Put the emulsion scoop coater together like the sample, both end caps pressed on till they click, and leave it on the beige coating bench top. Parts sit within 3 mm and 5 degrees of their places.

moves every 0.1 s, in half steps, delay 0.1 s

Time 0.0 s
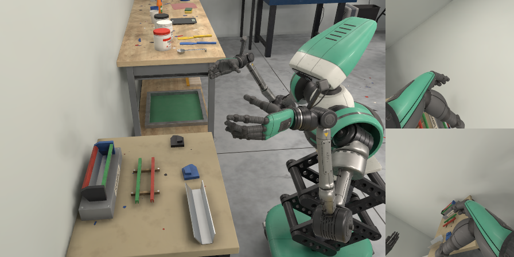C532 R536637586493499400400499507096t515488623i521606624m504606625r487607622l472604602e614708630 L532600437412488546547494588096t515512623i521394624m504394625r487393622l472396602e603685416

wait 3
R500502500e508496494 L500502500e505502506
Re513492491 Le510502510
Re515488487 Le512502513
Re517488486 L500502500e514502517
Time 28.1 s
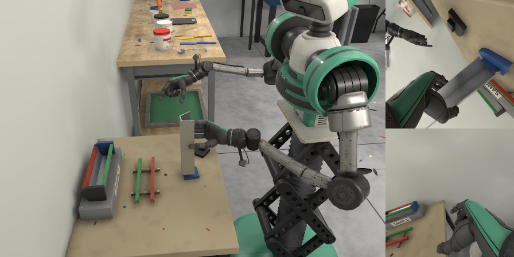C532 R477661569472555422406500534057t514498625i515595626m506544574r490540566l478539559e596652611 L498661486407499462538493408044t515483624i518424625m503425625r487425622l472421609e611659423

L511504505
L507512503
L501516502
L498516501
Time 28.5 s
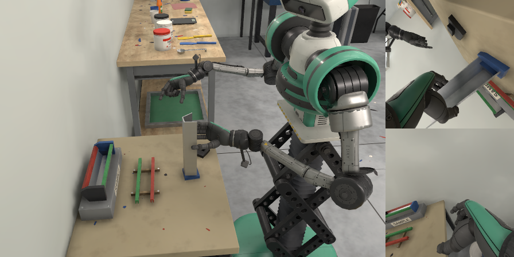C532 R477661569472555422406500534057t514498625i515595626m506544574r490540566l478539559e596652611 L500662487407499462538493408044t514483624i518424625m503425625r487425622l472421609e613659423

L497522500
L495526496
L495532496
R497500500 L496536498t510446476i503531490m502517494r501508498l501504500
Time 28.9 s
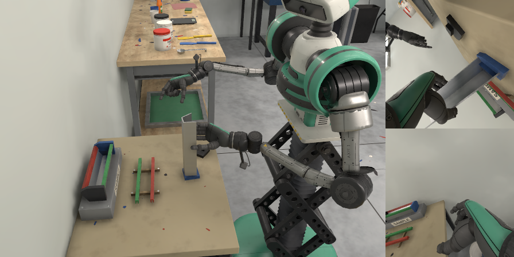C532 R477661569472555422406500534057t514498625i515595626m506544574r490540566l478539559e596651611 L499663487407498462538494408044t510484623i516425625m503425625r487425622l471420609e614660425

hold
hold
hold
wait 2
L500488500499500496500
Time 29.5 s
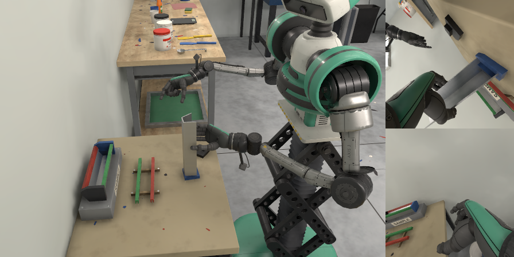C532 R477661569472555422406500534057t514498625i515595626m506544574r490540566l478539559e596651611 L499664487407498462538494408043t508483623i516425625m503425625r487425621l471421609e614660425

L500450500502500496500
L499432506507498490500
L503442510514496478500t505448476i502532490m500518494r500507499l500503500
L506464515516494471500
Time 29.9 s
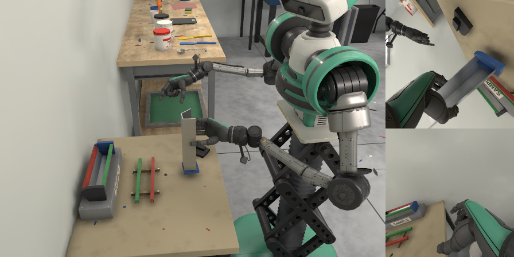C532 R476661569472555422406500534057t514498625i515595626m506544574r490540566l478539559e596652611 L498656487408503462538495408043t515483623i518424625m505425625r488426621l472423609e610659423

L507478517519494469500
L504486516521496468500t504448477l501503500
L501486514519496469500
L501486514519494469500
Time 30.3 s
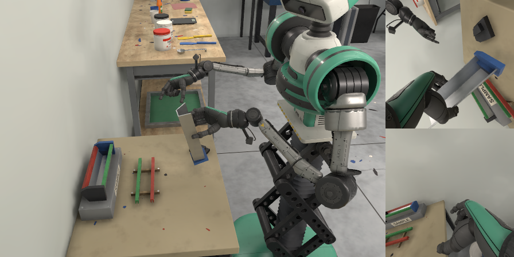C532 R477661569472555422406500534057t514498625i515595626m506544574r490540566l478539559e596651611 L500652490413529461541498409043t515483623i518424625m504426625r488426621l472423609e602660425

L503486515520494466500t503448477
L503486515520496466500
L502486513519496469500
L502488513519494469500t502448477
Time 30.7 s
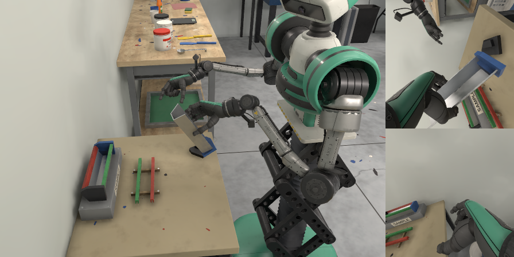C532 R477661569472555422406500534057t514498625i515595626m506544574r490540566l478539559e596651611 L501650493424554464544500410043t514483623i518424625m504425625r488426621l472423609e594662433

L501488512520494466500
L499488513520496466500e453494534
L501488514521496468500e449486515
L501488512521494468500e449484507
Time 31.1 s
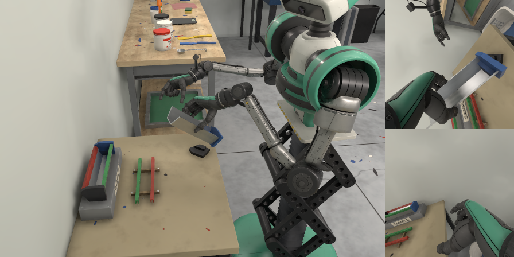C532 R477661569472555422406500534057t514498625i515595626m506544574r490540566l478539559e596651611 L501649496441575471547502412043t512483623i518424625m504425625r488425622l472422609e585663441

L500488510521494468500e450480499
L499490513521496468500e450476489
L500492510519496469500e458478493
L500492510521496468500t502448477l501504500e464482494
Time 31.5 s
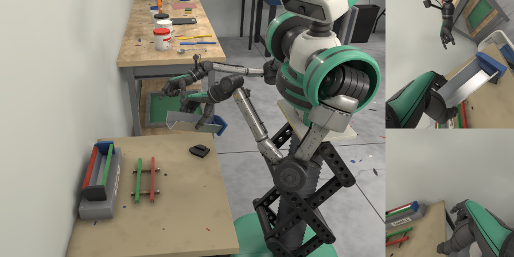C532 R477661569472555422406500534057t514498625i515595626m506544574r490540566l478539559e596651611 L502648500462591481550503414043t512483623i518424625m504425625r488425622l472422609e574658441

L499492513522496469500e470484497
L498494511522496469500e474482491
L500494510522496469500e478484494
L500496510522496469500e482484488
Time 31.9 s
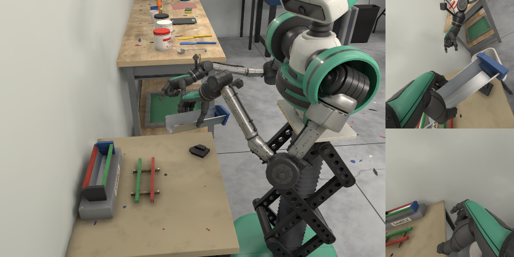C532 R477661569472555422406500534057t514498625i515595626m506544574r490540566l478539559e596651611 L503647502485599495554504416043t510483623i518425625m504425625r488425622l472421609e567654440

L500496510524496468500e486490495
L500498510525496470500e492494499
L501498512525498470500e493494493
L500500510523498471500e493496497
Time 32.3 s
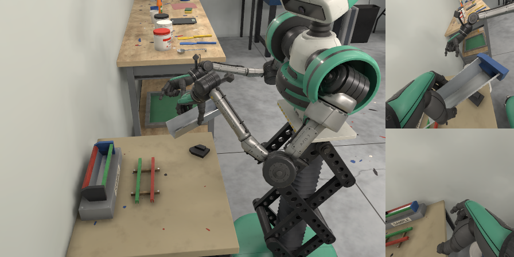C532 R477661569472555422406500534057t514498625i515595626m506544574r490540566l478539559e596651611 L504647505508599512557505418043t509483623i518425625m504425625r488425622l472421609e564652439

L500500510523496471500e499500506
L501502512525496470500e500498500
L501502512525498470500e501498494
L501504509525498470500
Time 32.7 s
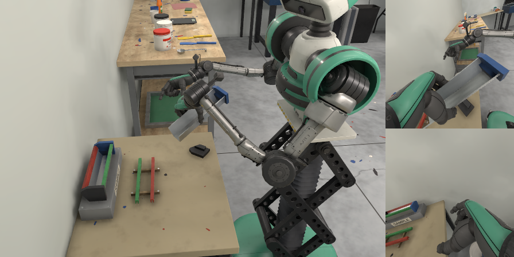C532 R477661569472555422406500534057t514498625i515595626m506544574r490540566l478539559e596651611 L505647509529591529560507420043t509483623i518425625m504425625r488425622l472421609e564651438

L500504510526496471500
L501506512526496471500r501508498l499505501e508506501
L502508513525498472500e506504495
L503506510525496472500e508508504
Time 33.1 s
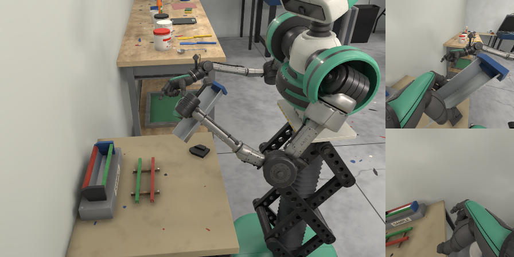C532 R477661569472555422406500534057t514498625i515595626m506544574r490540566l478539559e596651611 L506648512547576546563508423043t509483623i518425625m504425625r488424622l472421609e565653439

L503506510526496471500e511508505
L503508510526498471500e509504499
L501510512526498471500e510506503
L502508513526496471500e510508500
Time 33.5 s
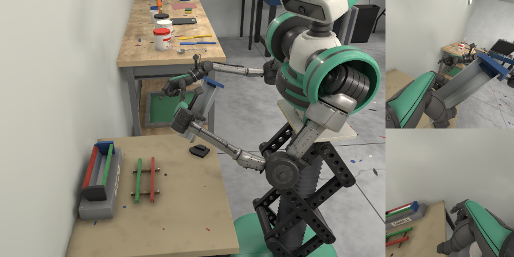C532 R477661569472555422406500534057t514498625i515595626m506544574r490540566l478539559e596651611 L506649514559555559566508425043t509483623i518425625m504425625r488424621l471420609e567654439

L505508514526496471500e511508502
L504510512525496472500t506448478l501505500e514508505
L505508514525496472500e512508503
L504508512523498474500e511508505
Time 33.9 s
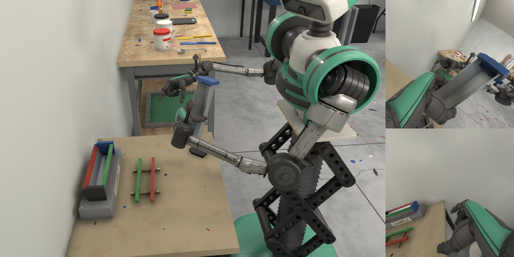C532 R477661569472555422406500534057t514498625i515595626m506544574r490540566l478539559e596651611 L507650518567530568570508429043t509483623i518425625m504425625r488424621l472420609e569655440

L504512509522498476500e511508505
L504522509519498482500e510504503
L503534508512498486500e508504504
L502534503e502500499
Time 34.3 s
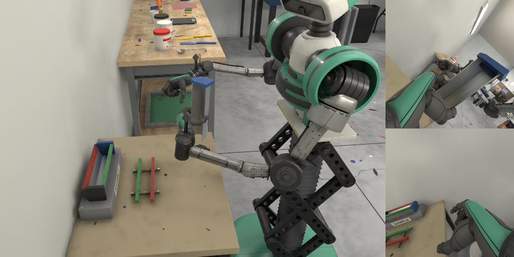C532 R477661569472555422406500534057t514498625i515595626m506544574r490540566l478539559e596651611 L508652520569506572572507431043t509483623i518425625m504425625r488424621l472420609e571657441

L501530502e496498491
L499516498500500500500t507448478r500508499l499505500e496496491
L500506500e498498497
hold
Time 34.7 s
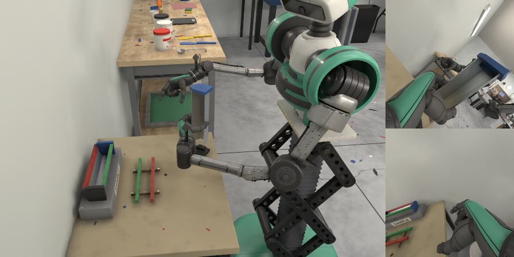C532 R477661569472555422406500534057t514498625i515595626m506544574r490540566l478539559e596652611 L508659521569502573572506431043t509483623i518425625m504425625r488424621l472420609e571657440

Lt507448478l500506501
hold
hold
L502506499l500504500
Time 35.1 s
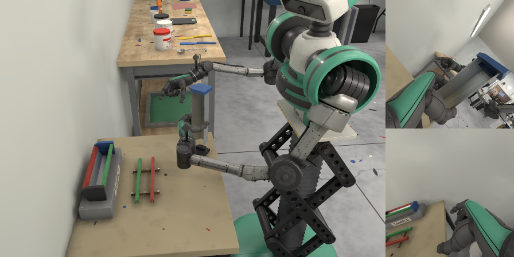C532 R477661569472555422406500534057t514498625i515595626m506544574r490540566l478539559e596651611 L508658521569502573572506431043t510483623i518425625m504425625r488424622l471421609e571657440

L502512499502500499500
L503516500
L503514500
L504514499
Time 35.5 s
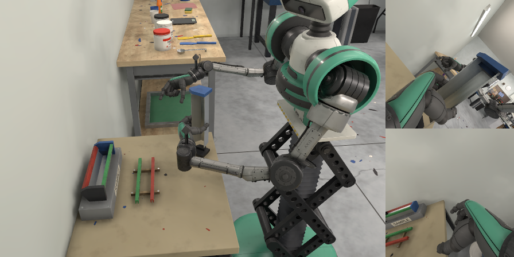C532 R477661569472555422406500534057t514498625i515595626m506544574r490540566l478539559e596651611 L509661521569501573572506431043t510483623i518425625m504425625r488424622l471421609e571657441

L503516500
L502516499502500499500
L500514497
L496508495
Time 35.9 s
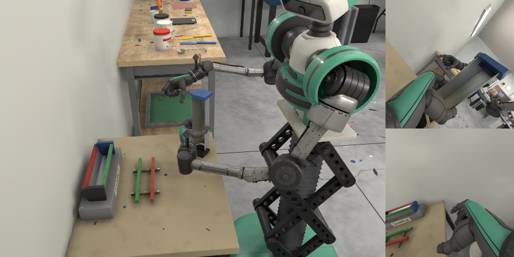C532 R477661569472555422406500534057t514498625i515595626m506544574r490540566l478539559e596651611 L509664521569501573572506431043t510483623i518425625m504425625r488424622l472421609e572657442

L491504491
L489502488
L490502490
L494506495
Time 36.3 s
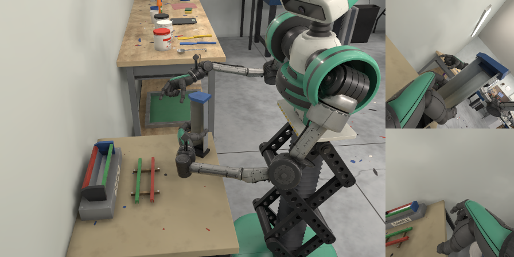C532 R477661569472555422406500534057t514498625i515595626m506544574r490540566l478539559e596651611 L508666519569501573572506431043t510483623i518425625m504425625r488424622l471421609e570657442

L499512498
L503514500
L504518502
L505524504
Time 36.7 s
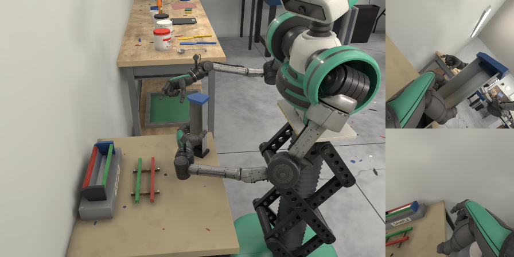C532 R477661569472555422406500534057t514498625i515595626m506544574r490540566l478539559e596651611 L507667518569500573572507431043t511483623i518425625m505425625r488425622l472421609e569656443

L505530504l500505500
L506534505t508447476m500517494
L507538507
hold
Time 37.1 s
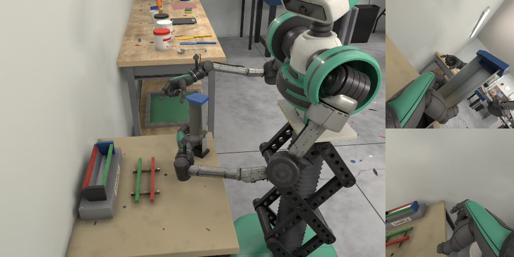C532 R477661568472555422406500534057t514498625i515595626m506544574r490540566l478539559e596651611 L507668519569500573572509431042t515482623i520425625m505426625r488425622l472422609e569656444

Lt502450477r500508498l500505500
hold
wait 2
L506526501
L506530501495500496500
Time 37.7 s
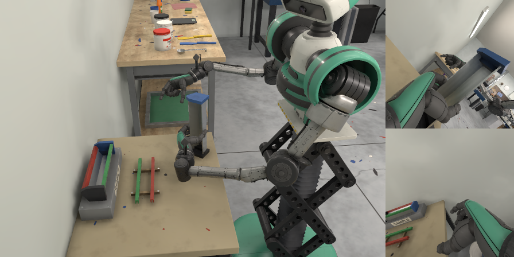C532 R477661569472555422406500534057t514498625i515595626m506544574r490540566l478539559e596651611 L507670519569501572572510431040t522481623i520425625m505426625r488427621l473424609e569656445

L507532500496500498500
L506530501
L504530502495498496500
L506532501
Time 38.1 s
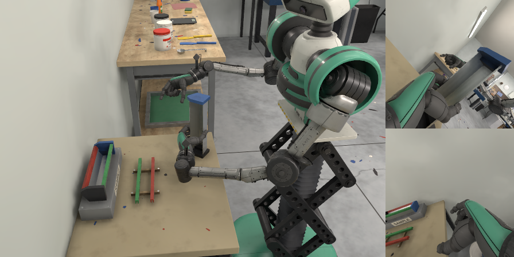C532 R477660569472555422406500534057t514498625i515595626m506544574r490540566l478539559e596651611 L508670519569501572572511431039t524480623i520425625m505426625r488427621l473424609e569656445

L506532501495500496500
hold
hold
hold
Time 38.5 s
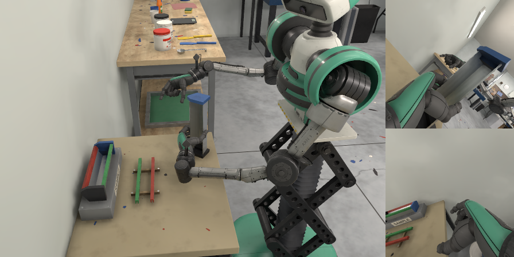C532 R477660569472555422406500534057t514498625i515595626m506544574r490540566l478539559e596651611 L508671519569502572572513431038t526479623i520425625m505426625r488427621l473425609e569656445

hold
L502488499495498496500
L498452494496498501500
L493440480488496504500
L494454467475492506500t500451478l501504500
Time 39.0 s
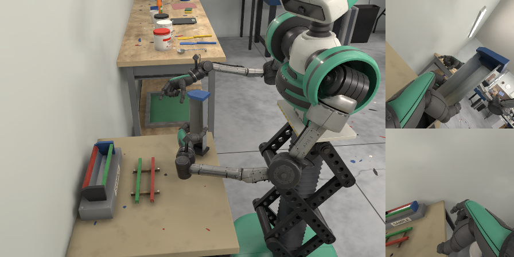C532 R477661569472555422406500534057t514498625i515595626m506544574r490540566l478539559e596652611 L508667519568503573572512432039t523479623i518425625m504426625r488427621l472425609e571657443

L497474458466488507500e513484432
L497484458466488507500e508480433
L492490459466488507500
L491490460466490507500
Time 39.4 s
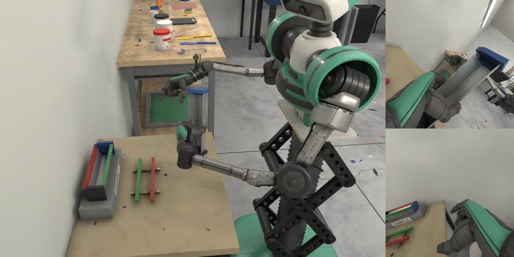C532 R477661569472555422406500534057t514498625i515595626m506544574r490540566l478539559e596651611 L506661510561525575577500437038t524479623i518425625m504426625r488427621l472426609e573654430

L491490460466490507500
L494492460466490507500
L495494459467488509500
L494496460465488510500
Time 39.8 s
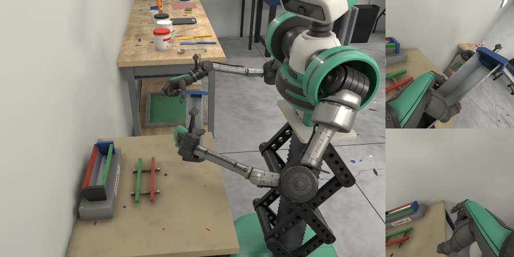C532 R477661569472555422406500534057t514498625i515595626m506544574r490540566l478539559e596651611 L504661502554548570582489444038t524479623i518425625m504426625r488427621l472426609e573649419

L494500460464490508500
L492502461466490507500
L493506463466490507500
L493510463466490507500
